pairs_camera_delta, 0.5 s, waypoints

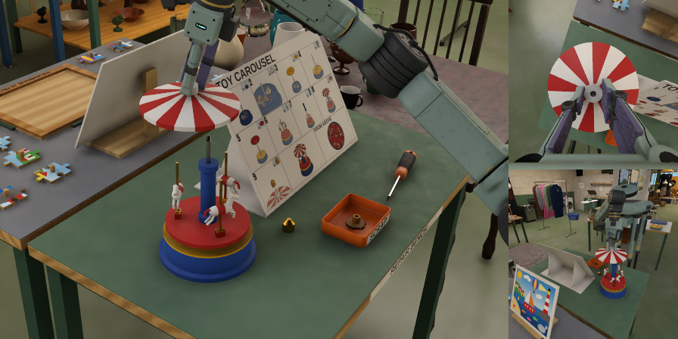R -108 -152 1180, -29 77 56, 25 -51 83, 27. Base. Camera 835, 4 -85 -52

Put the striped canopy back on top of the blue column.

position x=+34 y=+40 z=-15 rotation rx=-0.5 ry=-1.7 rz=-1.6 grip=-10 | base forward=+0 left=+0 turn_left=+0.0
